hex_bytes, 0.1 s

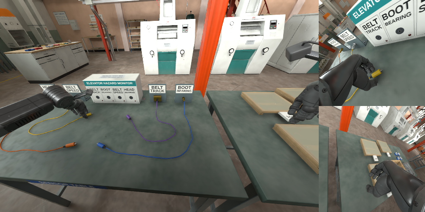R 379 221 223, -1 100 1, 72 0 69, 26, tips 15 26 124, 21 67 125, 4 67 125, -12 68 122, -28 70 109. L -449 405 463, 0 100 4, 52 3 -86, 25, tips 15 -27 124, 21 -68 125, 4 -67 125, -12 -68 122, -28 -70 109. Base. Head 14 29. Camera 420, -2 61 79, 100 4 0

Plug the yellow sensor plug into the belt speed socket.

800800800800800800BAD800800800800800800800800800800800800800800800800800800800800800D398007E680080081A80080081A80080081A80080081A800800800800800800
